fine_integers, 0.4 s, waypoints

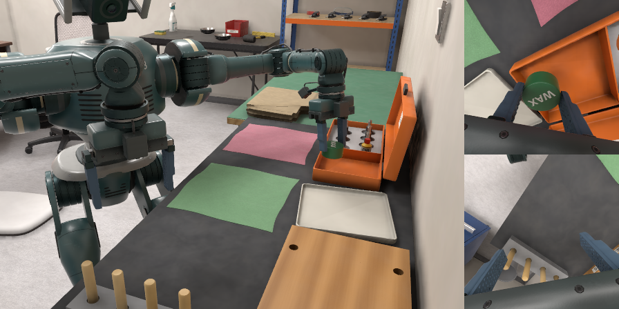R 474 -78 161, 0 0 -100, 0 100 0, 110. L 365 474 88, 20 0 -98, 1 100 0, 52. Base. Camera 1051 -230 494, -78 46 -42, 50 86 1
47430,-7784,16094,-8,-31408,-18,11000,36463,47431,8829,213,29413,4,5232,0,0,0

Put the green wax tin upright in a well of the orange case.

47418,-7767,16137,1,-31410,-10,11000,28960,57425,8765,192,29427,22,4944,-6,3,1
